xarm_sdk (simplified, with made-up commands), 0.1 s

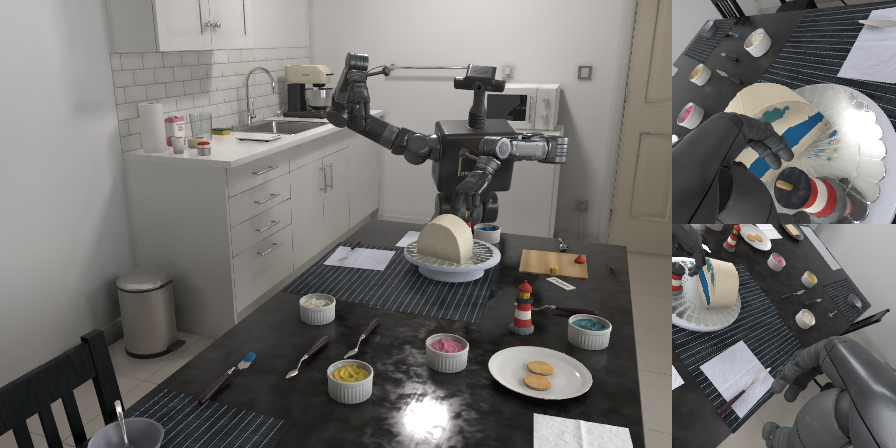R 333 -449 395, 0 0 -100, 100 1 0, 27, tips 15 26 125, 24 68 125, 6 68 125, -10 40 66, -21 39 59. L 622 -161 155, 0 0 -100, -62 79 0, 49, tips 14 -14 125, 24 -78 125, 6 -78 126, -10 -42 59, -22 -40 54. Base. Camera 2330 -579 664, -96 2 -29, 2 100 -2
right.set_servo_cartesian([333.1, -449.0, 394.7, 180.0, -0.1, 90.4])
right.set_gripper_position(237)
right.move_thumb(14.8, 25.9, 124.6)
right.move_index(23.7, 67.7, 125.3)
right.move_middle(5.8, 67.6, 124.9)
right.move_ring(-9.9, 40.4, 66.0)
right.move_little(-21.0, 39.4, 59.5)
left.set_servo_cartesian([622.0, -160.9, 155.3, 179.8, 0.1, -142.0])
left.set_gripper_position(433)
left.move_thumb(14.4, -14.1, 124.7)
left.move_index(23.7, -77.7, 125.4)
left.move_middle(6.1, -78.2, 126.0)
left.move_ring(-9.8, -42.3, 59.4)
left.move_little(-21.9, -40.0, 54.2)
base.move(0.0, 0.0, 0.0)

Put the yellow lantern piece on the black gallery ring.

right.set_servo_cartesian([333.0, -449.1, 394.7, 179.9, -0.1, 90.3])
right.set_gripper_position(240)
right.move_thumb(15.0, 25.3, 124.6)
right.move_index(23.6, 67.8, 125.3)
right.move_middle(5.8, 67.0, 124.8)
right.move_ring(-9.9, 40.3, 65.4)
right.move_little(-21.4, 39.5, 58.9)
left.set_servo_cartesian([621.7, -160.6, 173.9, 179.8, 0.1, -142.0])
left.set_gripper_position(439)
left.move_thumb(14.4, -14.5, 124.7)
left.move_index(23.7, -78.6, 125.4)
left.move_middle(6.1, -79.1, 125.0)
left.move_ring(-9.8, -39.3, 63.4)
left.move_little(-20.9, -39.5, 57.5)
